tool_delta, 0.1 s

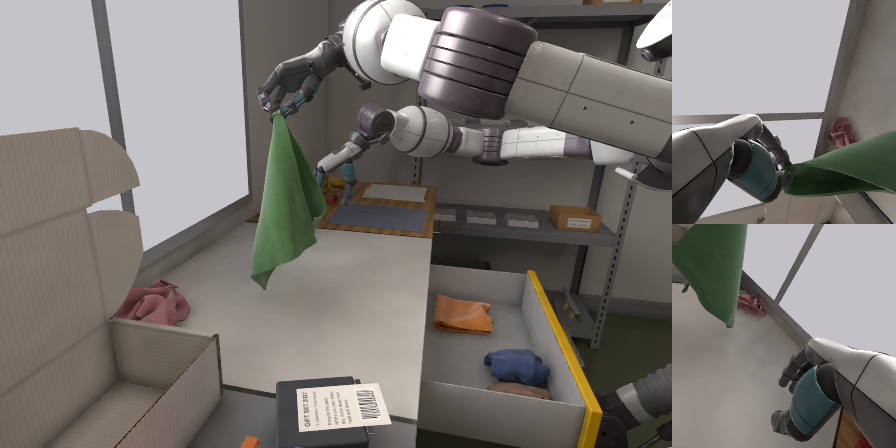R -2 314 1157, -1 100 0, -99 -1 -17, 39, tips 21 28 153, 30 88 155, 6 88 154. L -113 54 879, -30 62 -73, 93 0 -38, 0, tips 23 -52 151, 31 -70 154, 6 -66 152. Base. Camera 1273, 0 31 95, 100 -1 0

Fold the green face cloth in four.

R500500500500500500501t500500500i500499500m500499500 L500500500t501482492i499516494m500504498 B500500500
